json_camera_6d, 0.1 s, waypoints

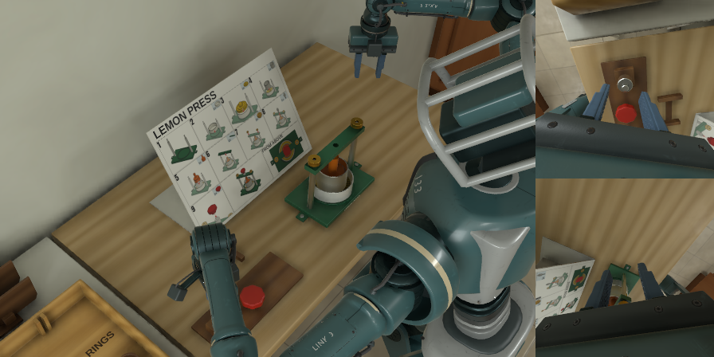R 250 -266 1538, -1 69 73, 100 1 0, 42. L -100 253 1229, 0 68 73, -48 -64 60, 48. Base. Camera 2033, 1 -68 -73
{"right": {"position": [0.250, -0.266, 1.538], "rotation": [0.009, -0.728, 0.685, 1.000, 0.011, -0.002], "gripper": 0.042}, "left": {"position": [-0.100, 0.253, 1.229], "rotation": [-0.876, 0.350, -0.332, -0.482, -0.641, 0.597], "gripper": 0.048}, "base": [0.000, 0.000, 0.000]}

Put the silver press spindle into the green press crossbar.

{"right": {"position": [0.250, -0.266, 1.538], "rotation": [0.002, -0.729, 0.684, 1.000, 0.006, 0.003], "gripper": 0.042}, "left": {"position": [-0.100, 0.266, 1.243], "rotation": [-0.877, 0.349, -0.330, -0.480, -0.641, 0.599], "gripper": 0.048}, "base": [0.001, 0.001, 0.001]}
